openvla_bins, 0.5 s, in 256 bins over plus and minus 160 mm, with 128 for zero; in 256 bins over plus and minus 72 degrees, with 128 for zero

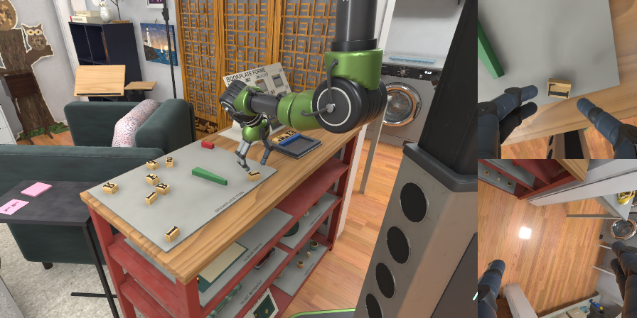R 689 -182 961, 15 40 91, 18 -91 37, 126, tips 0 -75 146, 12 74 147, -12 74 147. L 51 13 924, -2 88 47, 88 -20 42, 48, tips 0 33 145, 12 -32 147, -12 -32 147. Base. Camera 527, 0 -88 -48

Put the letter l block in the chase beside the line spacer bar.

128 128 128 128 128 128 255 128 128 128 128 128 128 128 128 128 128 140 135 128 129 129 97 128 128 128 128 128 128 128 128 128 128 128 128
